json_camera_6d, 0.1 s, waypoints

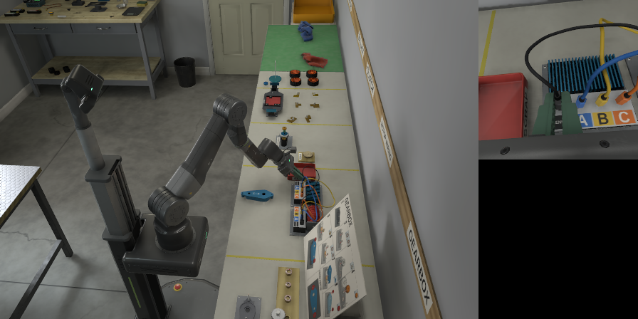R 290 80 1888, 73 59 36, -13 63 -77, 8. Base. Camera 1350, -5 -77 -63
{"arm": {"position": [0.290, 0.080, 1.888], "rotation": [0.674, -0.509, -0.535, -0.132, 0.630, -0.766], "gripper": 0.008}, "base": [0.000, 0.000, 0.000]}

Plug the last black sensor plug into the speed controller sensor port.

{"arm": {"position": [0.292, 0.087, 1.892], "rotation": [0.678, -0.505, -0.535, -0.134, 0.630, -0.765], "gripper": 0.000}, "base": [0.000, 0.000, 0.000]}
